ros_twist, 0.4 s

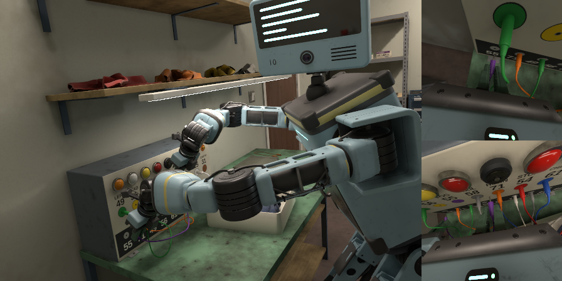R 607 -103 208, 50 -28 -82, -50 -87 -1, 11. L 717 85 87, 48 -29 -83, -51 -86 0, 11. Base. Camera 373 959 560, 8 -98 -20, -99 -6 -10

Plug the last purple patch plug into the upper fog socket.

right_twist: {linear: {x: 0.000, y: 0.003, z: -0.001}, angular: {x: 0.00, y: 0.00, z: 0.00}}
right_gripper: {position: 0.000}
left_twist: {linear: {x: 0.004, y: 0.000, z: 0.000}, angular: {x: 0.00, y: 0.00, z: 0.00}}
left_gripper: {position: 0.000}
cmd_vel: {linear: {x: 0.000, y: 0.000}, angular: {z: 0.000}}
